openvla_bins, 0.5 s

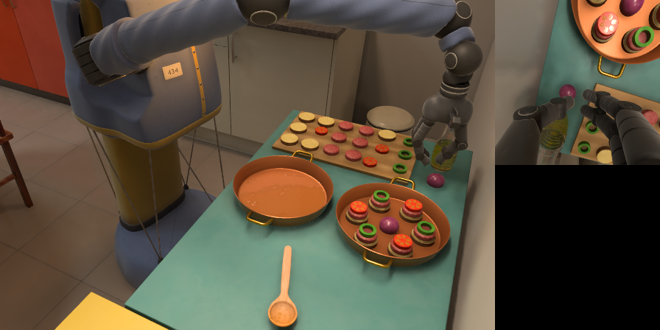R 480 -24 1114, 1 81 59, -97 -13 18, 12, tips 0 -17 177, 15 18 178, -15 16 178. Base. Camera 729, 0 -81 -59

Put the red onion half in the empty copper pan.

141 134 135 128 128 128 82 128 111 128 128 143 128 128 145 128 128 128 128
